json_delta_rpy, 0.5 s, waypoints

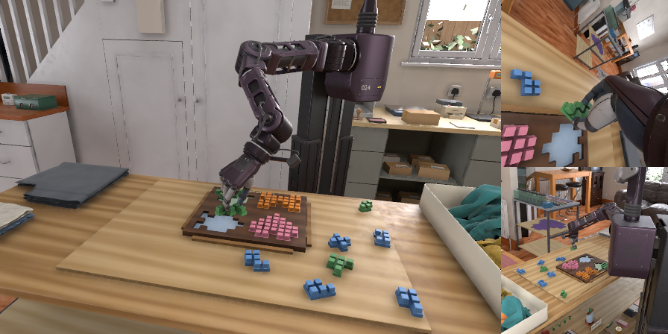R 356 -616 118, -23 -10 -97, 39 -92 0, 17, tips 13 18 104, 12 57 105, 6 38 53, -9 35 47, -18 35 43. Base. Camera 913 -838 444, -84 40 -36, 41 91 3

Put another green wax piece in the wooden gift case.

{"arm": {"position": {"x": -125.2, "y": 35.7, "z": -32.9}, "rotation": {"roll": 0.4, "pitch": 0.4, "yaw": -41.1}, "grip": 0.02, "thumb": {"thumb_x": 0.9, "thumb_y": 11.6, "thumb_z": -2.2}, "index": {"index_x": 1.6, "index_y": -11.8, "index_z": -2.9}, "middle": {"middle_x": 0.0, "middle_y": -0.5, "middle_z": 0.7}, "ring": {"ring_x": -0.2, "ring_y": 0.2, "ring_z": -0.4}, "little": {"little_x": 0.3, "little_y": 0.0, "little_z": 0.2}}, "base": {"forward": -0.1, "left": -0.1, "turn_left": 0.0}}
